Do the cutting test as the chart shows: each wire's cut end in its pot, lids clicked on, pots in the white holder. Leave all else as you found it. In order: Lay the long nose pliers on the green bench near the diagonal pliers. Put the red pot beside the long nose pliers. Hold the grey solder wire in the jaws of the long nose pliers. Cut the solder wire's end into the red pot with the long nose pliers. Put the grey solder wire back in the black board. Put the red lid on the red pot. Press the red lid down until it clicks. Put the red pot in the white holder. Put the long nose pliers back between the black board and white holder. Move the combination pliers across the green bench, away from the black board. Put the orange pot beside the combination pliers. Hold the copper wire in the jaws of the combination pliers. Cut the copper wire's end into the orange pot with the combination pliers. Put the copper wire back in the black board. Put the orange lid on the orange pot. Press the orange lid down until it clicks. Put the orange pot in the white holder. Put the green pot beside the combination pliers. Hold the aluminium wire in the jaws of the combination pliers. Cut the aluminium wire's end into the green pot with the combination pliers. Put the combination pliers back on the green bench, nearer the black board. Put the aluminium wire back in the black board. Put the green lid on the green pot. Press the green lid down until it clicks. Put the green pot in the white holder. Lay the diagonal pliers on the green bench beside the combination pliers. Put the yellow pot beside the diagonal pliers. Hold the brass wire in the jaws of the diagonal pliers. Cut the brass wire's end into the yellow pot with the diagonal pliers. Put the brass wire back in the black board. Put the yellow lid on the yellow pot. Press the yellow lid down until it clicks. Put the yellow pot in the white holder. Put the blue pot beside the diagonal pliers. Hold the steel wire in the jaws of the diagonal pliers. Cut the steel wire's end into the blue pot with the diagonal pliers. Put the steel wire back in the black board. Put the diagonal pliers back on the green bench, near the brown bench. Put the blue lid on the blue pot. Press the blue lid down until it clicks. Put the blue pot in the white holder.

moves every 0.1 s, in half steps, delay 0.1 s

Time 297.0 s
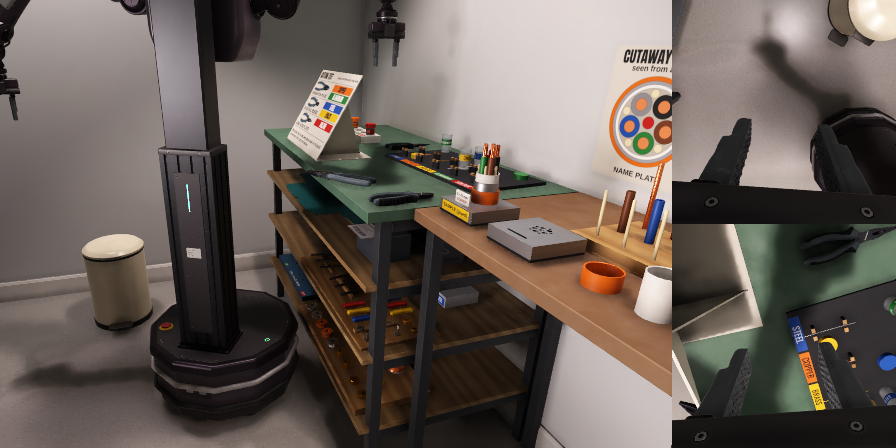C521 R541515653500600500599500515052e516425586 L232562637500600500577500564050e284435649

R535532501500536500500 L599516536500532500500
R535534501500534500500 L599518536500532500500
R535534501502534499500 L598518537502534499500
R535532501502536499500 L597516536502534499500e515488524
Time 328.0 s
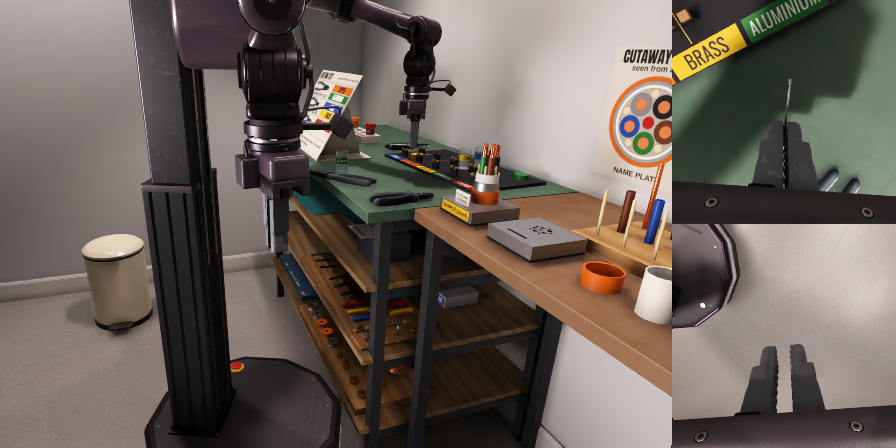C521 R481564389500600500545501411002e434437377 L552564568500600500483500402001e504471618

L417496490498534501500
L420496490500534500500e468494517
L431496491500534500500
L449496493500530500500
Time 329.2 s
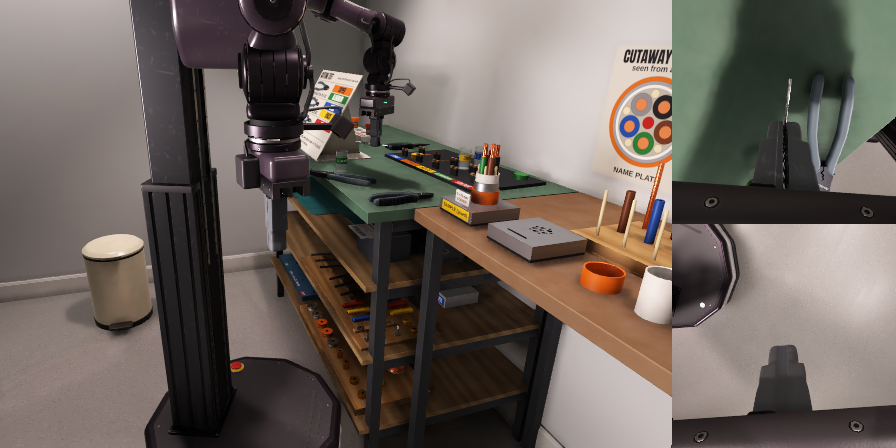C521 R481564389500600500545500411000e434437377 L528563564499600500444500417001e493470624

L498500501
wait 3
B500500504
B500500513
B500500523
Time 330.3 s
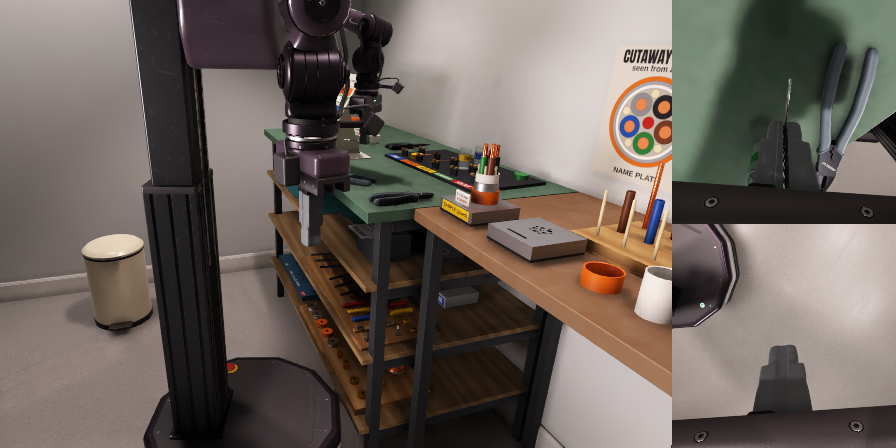C521 R494564394500600500555500416000e446437377 L520563574499600500455500411001e481470628

B500500562
B500501567
B500501572
B499501576
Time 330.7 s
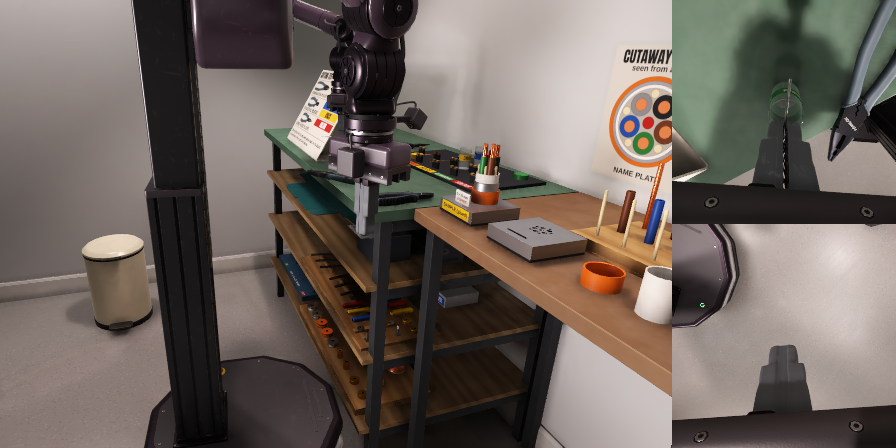C521 R514564406500600500570500429000e469437380 L503563588500600500473500404001e455470634

B499501578
B500501579
B500501579
B500501578
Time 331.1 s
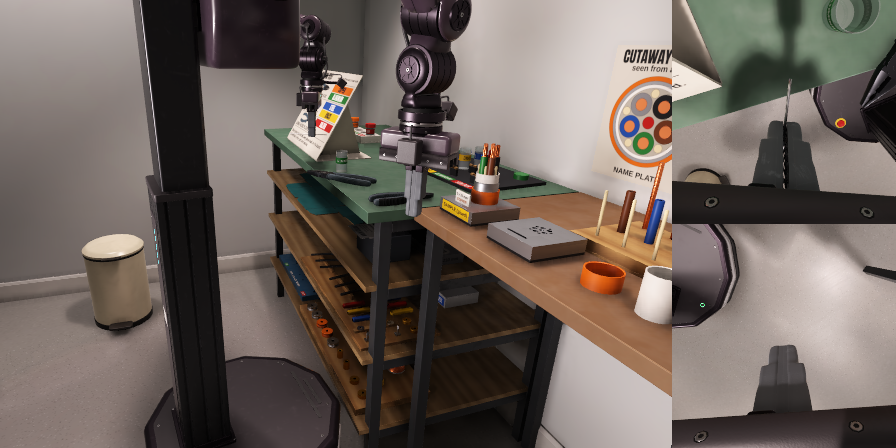C521 R534564427500600500585500448000e496437390 L480563600500600500497500400001e423470633

B499501576
L497500500502500499500 B499501572
B500501568
B500501562
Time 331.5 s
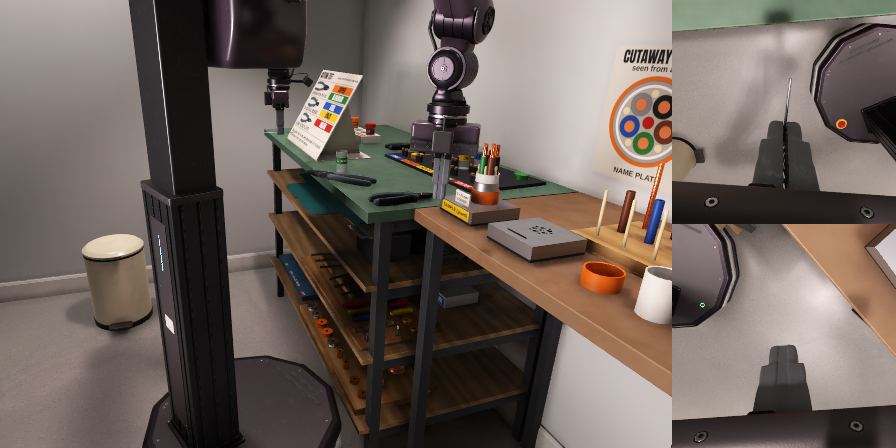C521 R548564450499600500595500469000e520437406 L455564607500600500520500402001e392470625

B500501556
B500500549
B500500541
B499500532
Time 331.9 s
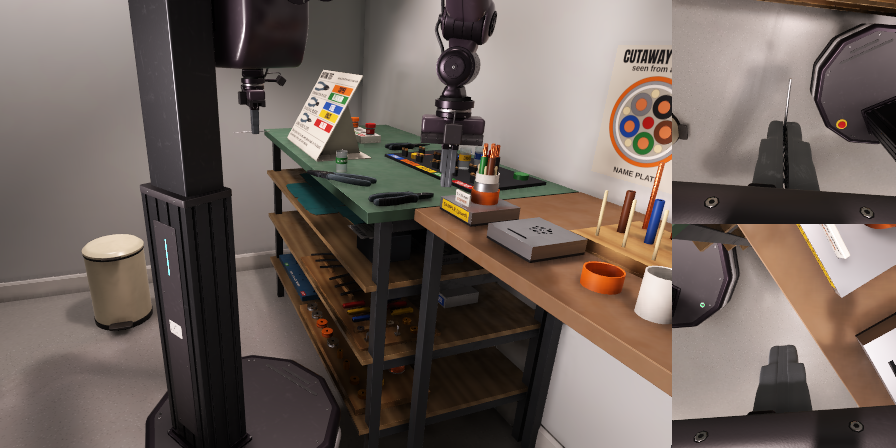C521 R555564469500600500599500485000e536437422 L437564608500600500536500407001e370470615

B499500523
B500500514
hold
hold
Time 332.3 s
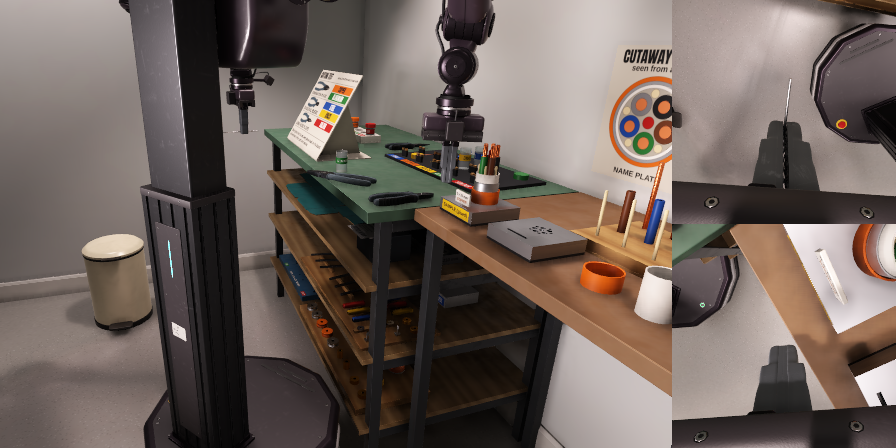C521 R556564476500600500600500491000e541437429 L431563607500600500542500409001e362470609

hold
hold
hold
R478498524500486500500 L509502495505502485500
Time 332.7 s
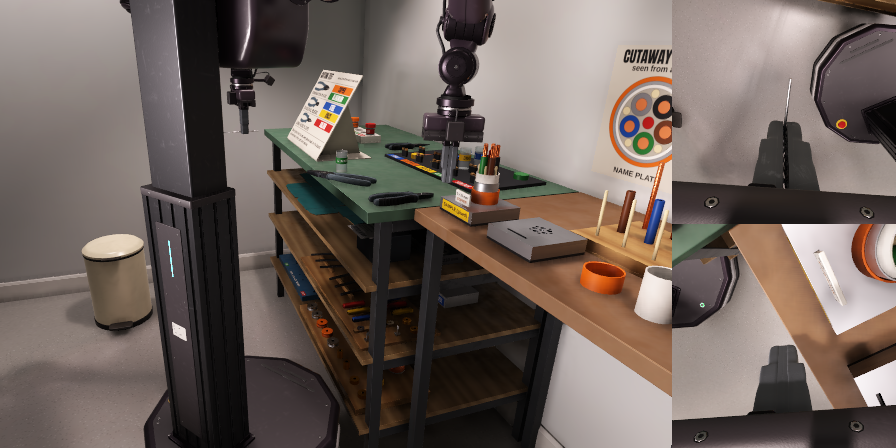C521 R556564476500600500600500491000e541437429 L431564607500600500542500409001e362470609

R459500551500472500500 L519506491512504471500
R444500567500468500500 L524508488515506466500
R436498576500468500500 L527508485514506464500
R436498579500468500500 L531506484514506464500
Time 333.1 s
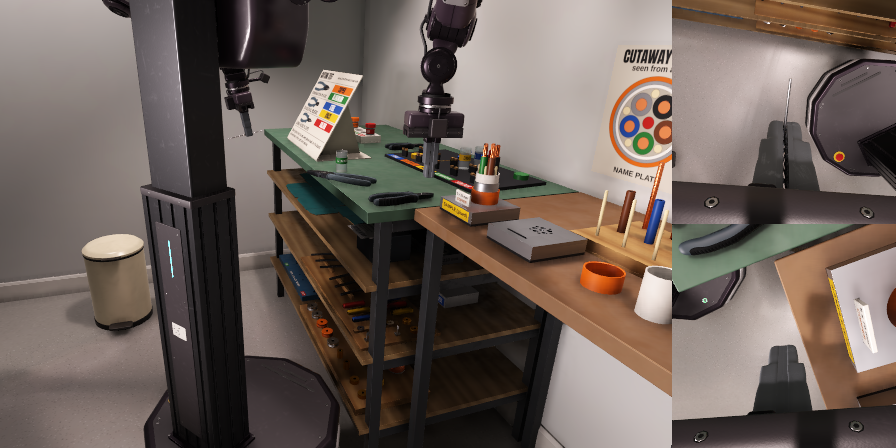C521 R547564487500600500599501511000e547443431 L436565605520598508538500408001e353470602

R437500580500468500500 L537506481514506464500
R441502582500468500500 L538508480514506464500
R447500583502470499500 L536508480514506464500
R461500565502476499500 L524504485511504472500
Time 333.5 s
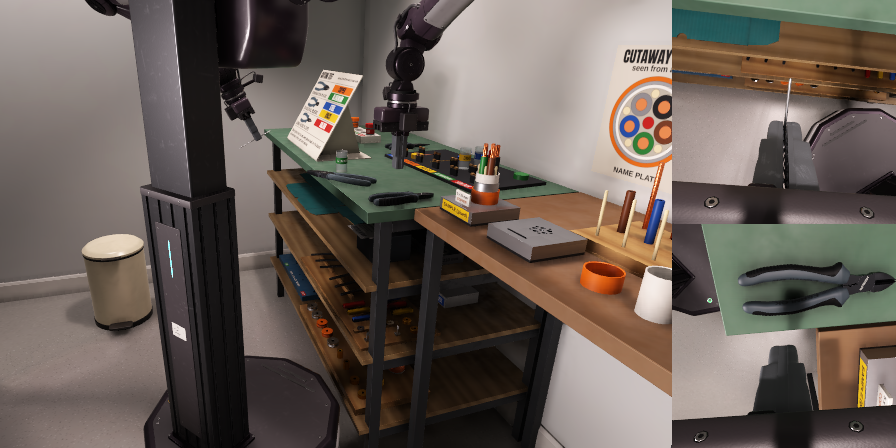C521 R534564506500600500594500535000e560465440 L443567601545588516534500406001e345469592

R474500543500484500500 L515502490507502481500
R479500534500488500500e516542549 L513502491505502485500
R481502533500488500500e521518558 L514502488504502486500
R483502533500488500500e522504560 L514500488504502486500
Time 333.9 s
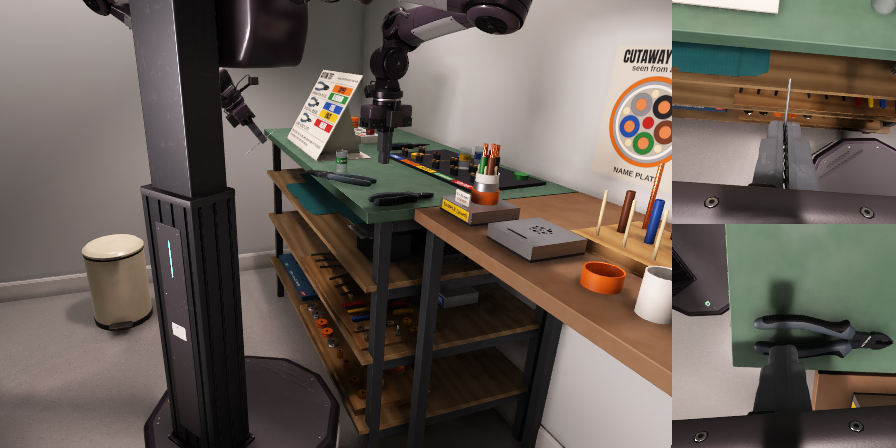C521 R528564516500600500589500546000e565482453 L447568599558579520533500405001e344469591

R478500548500482500500e525502584 L519502486506504479500
R469500569500476500500e526502613 L527504482508504472500
R465500585500472500500e516502632 L530506482509504468500
R462500594500468500500e507490637 L533506480513506465500e532544531
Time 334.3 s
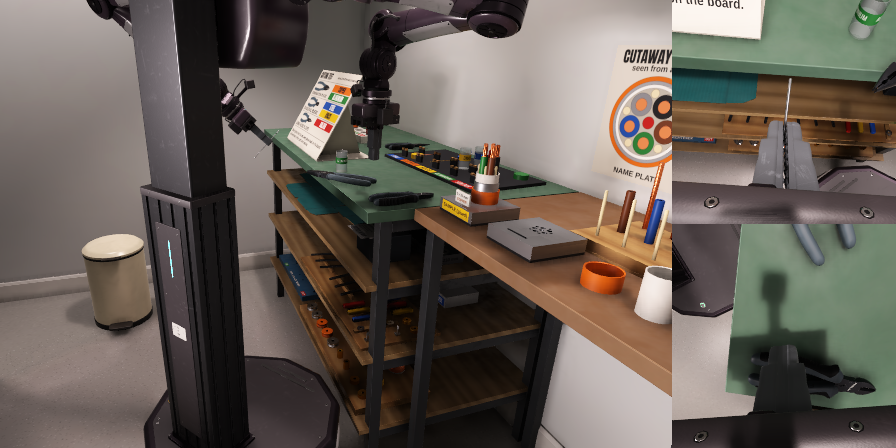C521 R523564529500600500580500559000e570483472 L453569596571567522530499405001e346472594

R460502595500468500500e496472636 L533504477511506464500e532556525
R461502592500468500500e485460629 L532502475510504462500e534564518
R464500581500468500500e477454612 L530500477510504462500
R469498569501468502500e474454589 L529502475510506462500
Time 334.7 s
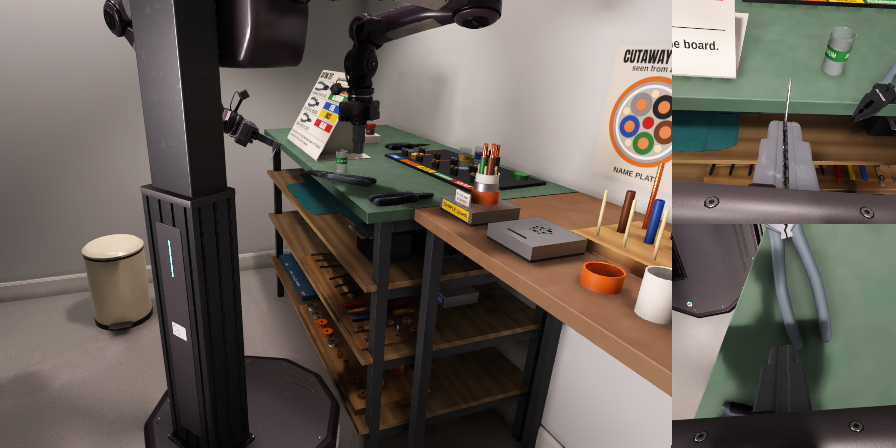C521 R514565550500600499563500577000e569478502 L460570592587544523526499403001e354483599

R481498545501476502500e477468556 L529500478510506462500
R493500519503488500500e490482525 L526500481508504464500
Re498496504 L521498482508504464500e516542497
R500498494500500500500 L517496483508506464500e538562486
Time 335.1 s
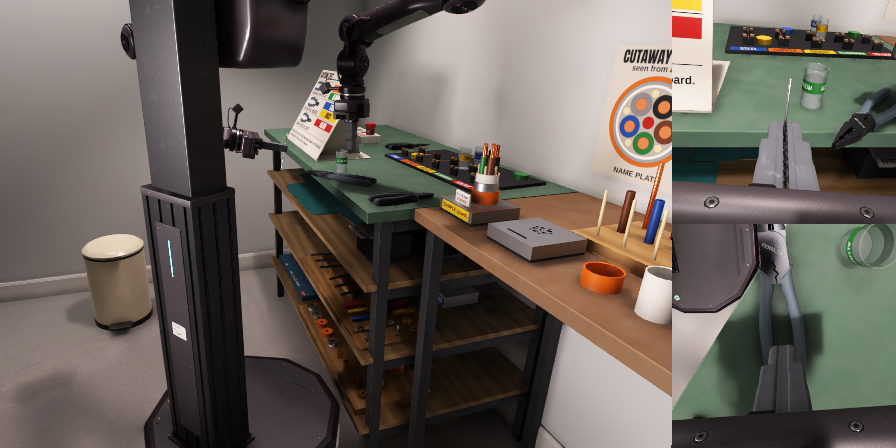C521 R511566559500600500551500586000e565470516 L466571588596516521521500402001e362498600

L511496488506502471500
L506500492
L502498499
hold
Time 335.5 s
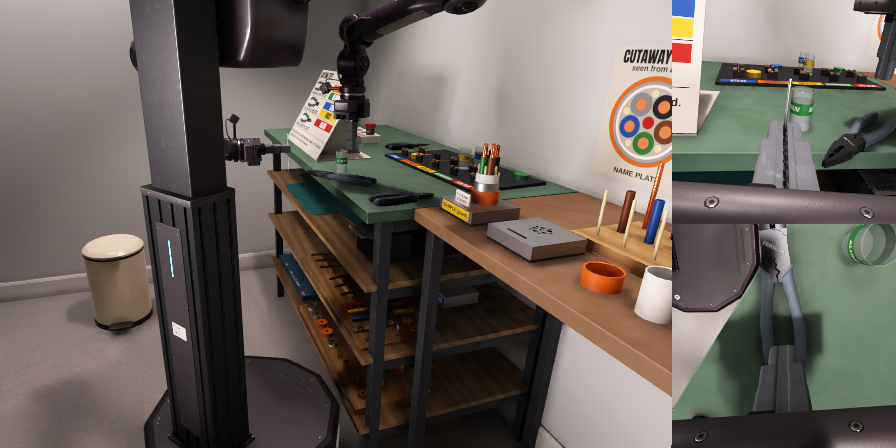C521 R511565558500600500551500586000e565470516 L468570586598500519519500402001e368508598

hold
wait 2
R502498496
hold
hold
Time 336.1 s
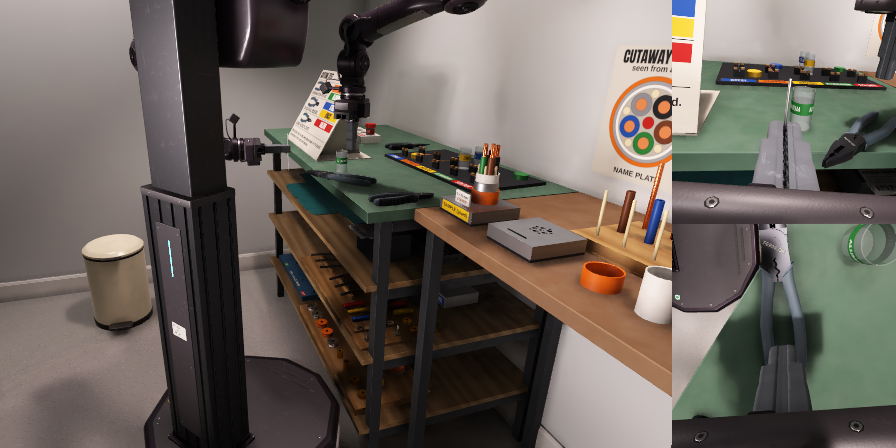C521 R511565558500600500552500586000e565470516 L468570586598500520520500402001e368508598

hold
R509522492 L500498497
R518546487
R521558485
R520560483501498502500
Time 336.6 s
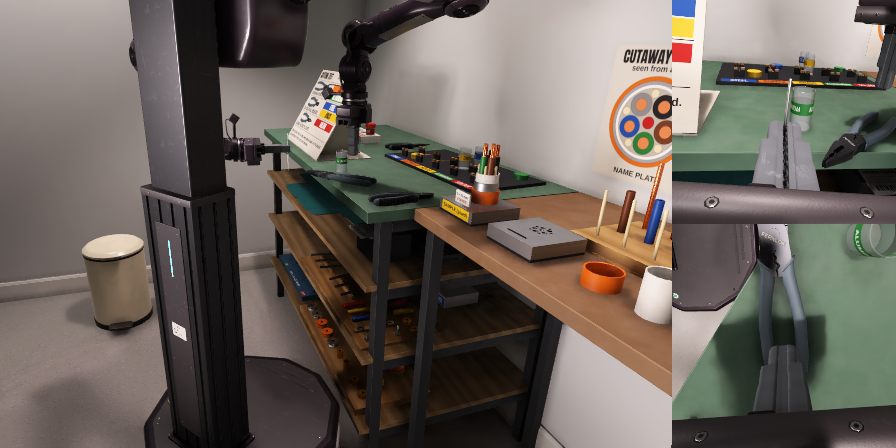C521 R513570557500600500551500586000e565473514 L468570586598500520520500402001e368508598

R514552488
R506542492
R502536496
R500532497
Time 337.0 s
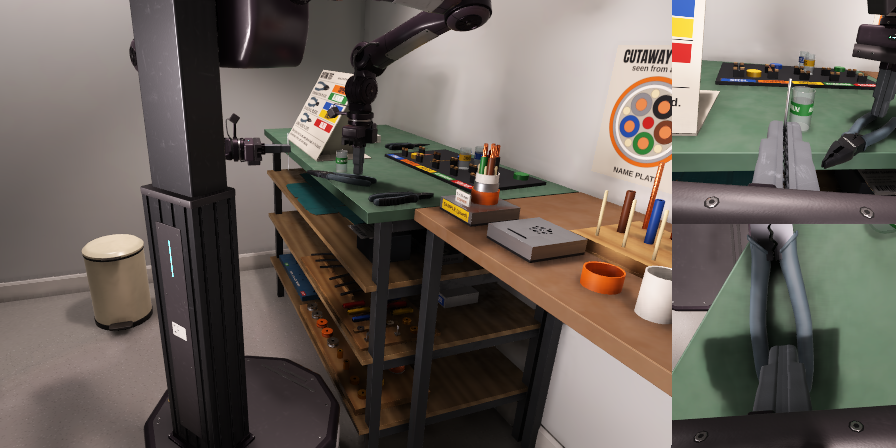C521 R516582555500600500551500586000e566479511 L468570586598500520520500402001e368508598

R502518499
hold
hold
hold
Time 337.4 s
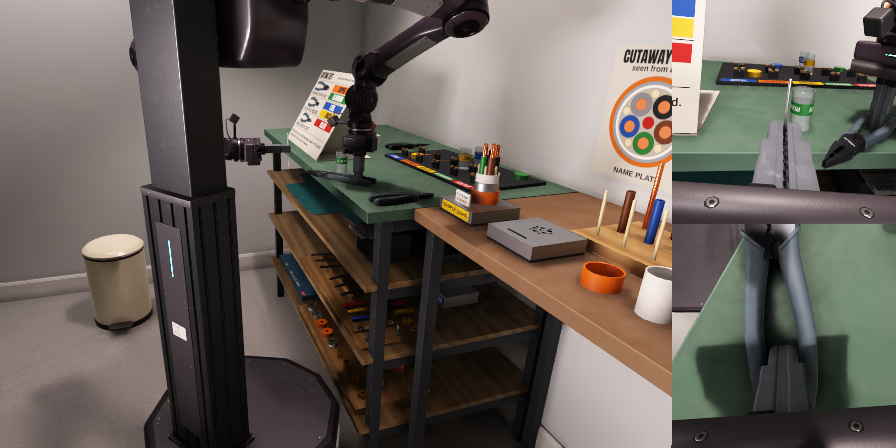C521 R516586555500600500551500586000e565481512 L468570586598500520520500402001e368508598

hold
hold
R499498498
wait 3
R499500498500500500531
hold
hold
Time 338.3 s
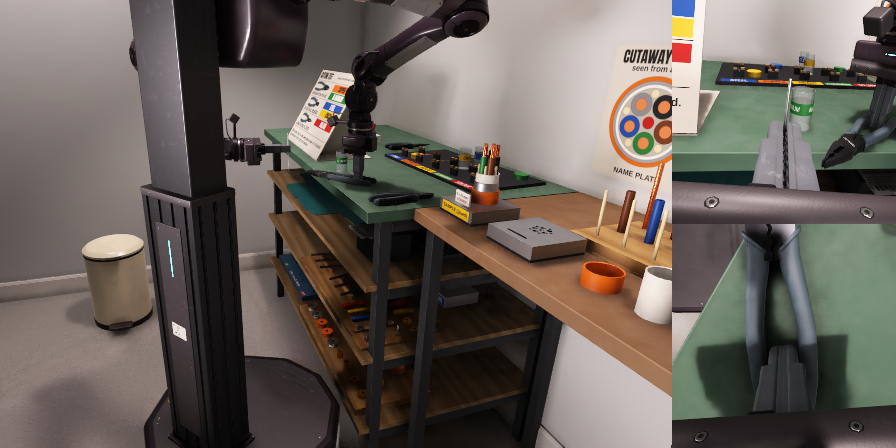C521 R516586555500600500551500586000e565481512 L468570586598500520520500402001e368508598

hold
hold
hold
hold
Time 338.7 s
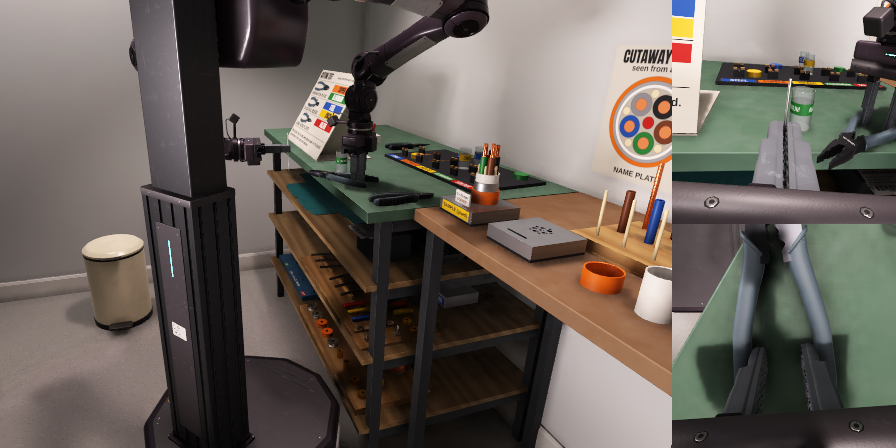C521 R516586555500600500551500586031e565481512 L468570586598500520520500402001e368508598

hold
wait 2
R502476499
R502456499e504470502
R500466497e503480500
